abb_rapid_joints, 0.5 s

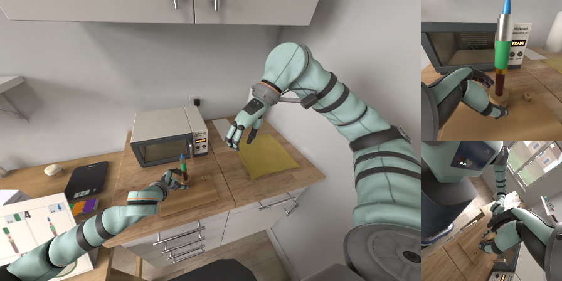R joints 62 71 -23 116 -90 110 107, 348 -195 426, 0 0 -100, -21 98 0, 33, tips 13 16 104, 20 62 105, 5 62 105. L joints 43 33 -58 117 31 -74 131, 446 -31 187, 13 -69 -71, -98 -18 0, 57, tips 13 -4 105, 18 -75 105, 4 -74 105. Torso joints 297. Base. Camera 114 -28 674, 71 -24 -66, -30 -95 2
T_ROB_R: MoveAbsJ [62.2,71.4,-23.3,115.9,-90.0,110.0,107.4], vmax, fine, tool0;
T_ROB_R: g_MoveTo 33.1;
T_ROB_R: Set_thumb [12.9,16.4,104.4];
T_ROB_R: Set_index [19.9,62.1,105.4];
T_ROB_R: Set_middle [5.1,62.1,105.2];
T_ROB_L: MoveAbsJ [42.5,32.9,-57.7,117.3,30.9,-74.5,130.5], vmax, fine, tool0;
T_ROB_L: g_MoveTo 57.4;
T_ROB_L: Set_thumb [12.5,-4.4,104.6];
T_ROB_L: Set_index [17.8,-74.6,105.4];
T_ROB_L: Set_middle [3.9,-74.4,105.0];
Set_torso [296.5];
Set_base [0.0,0.0,0.0];

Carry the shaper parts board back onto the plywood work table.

T_ROB_R: g_MoveTo 32.7;
T_ROB_R: Set_thumb [13.3,15.9,104.4];
T_ROB_R: Set_index [19.9,61.6,105.3];
T_ROB_R: Set_middle [5.0,62.2,105.2];
T_ROB_L: MoveAbsJ [42.3,31.4,-58.4,115.5,29.3,-73.7,130.4], vmax, fine, tool0;
T_ROB_L: g_MoveTo 49.8;
T_ROB_L: Set_thumb [13.5,-10.4,104.6];
T_ROB_L: Set_index [17.8,-68.6,105.4];
T_ROB_L: Set_middle [3.9,-67.4,105.0];
Set_base [0.1,-0.2,0.0];
